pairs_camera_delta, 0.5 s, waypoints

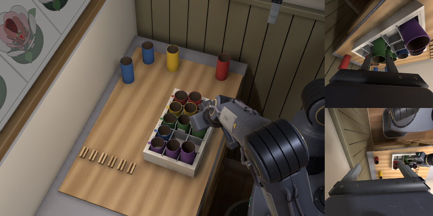R 309 -279 1149, 1 58 82, -35 77 -54, 110. L 113 38 1266, -21 14 97, -89 37 -25, 39. Base. Camera 1183, -1 -58 -82

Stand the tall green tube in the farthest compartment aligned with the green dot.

R: position x=+0 y=+0 z=+0 rotation rx=+0.1 ry=+0.1 rz=-0.6 | L: position x=+0 y=+5 z=+5 rotation rx=-0.1 ry=+0.0 rz=+0.2 grip=+11 | base forward=+0 left=+0 turn_left=+0.0
